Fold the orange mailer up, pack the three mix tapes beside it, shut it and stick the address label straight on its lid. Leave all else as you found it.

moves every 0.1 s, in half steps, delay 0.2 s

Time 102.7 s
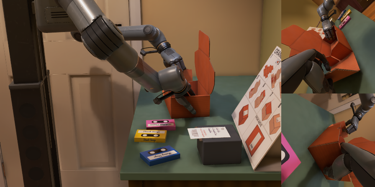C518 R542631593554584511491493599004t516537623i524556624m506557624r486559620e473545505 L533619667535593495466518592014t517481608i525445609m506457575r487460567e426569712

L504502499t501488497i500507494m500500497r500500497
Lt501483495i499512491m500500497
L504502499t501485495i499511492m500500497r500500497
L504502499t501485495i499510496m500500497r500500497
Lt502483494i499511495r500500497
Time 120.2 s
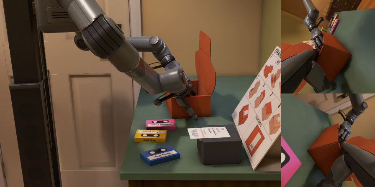C518 R542631593550585516494485599084t517496623i528597625m506597624r483597621e473544505 L538627647550585484493523597047t516485624i526422625m506421625r485421621e431577699

R485422497508498509500 L469408508493494516500
R464418495491502516500 L474416513487480525500
R443424491473508528500 L492434520480460532500e480506483
R432448487459516539500e521414492 L506446519476450535500e485514466
R429476481448520547500e532440508 L510454520474446536500e491516463
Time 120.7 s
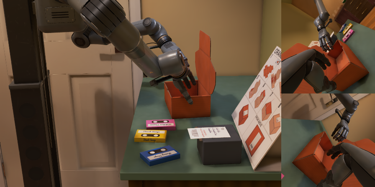C518 R537614592543588521497478598084t517496623i528597625m506597624r483597621e475529499 L533607649541589480484529594047t516485624i526422625m506421625r485421621e428574704

R428496463462510546500 L510460518476448535500e495514464
R434504444491494536500 L509466517479454531500e499512465
R442514432508488529500 L509466517481456528500e504512467
R448536433514490520500 L507462517480452532500e509512464
R460554443514492511500 L510458518478448535500e517512460
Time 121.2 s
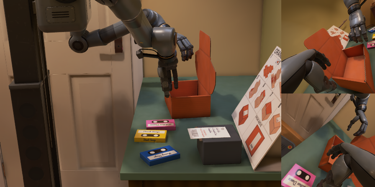C518 R516607581507599492505508600084t517496623i528597625m506597624r483597621e478510497 L535594655521594474430533564047t516485624i526422625m506421625r485421621e425578694

R477556466507496507500 L510458520476446535500
R493544487 L513460524477446537500e528504486
R500524498 L519460525477446537500e541500502
L531464524478450533500
L556482518486468521500e569494499
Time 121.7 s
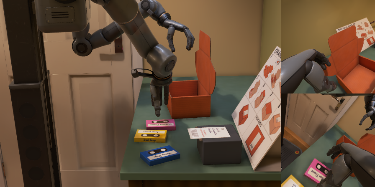C518 R509619571499600500500500600084t517496623i528597625m506597624r483597621e475508495 L537582660505592460402513516047t516485624i526421625m506421625r485421621e430581686

L575500508494486509500e572486514
L566506503
L545506503500498500500
R498500500 L521504502
hold
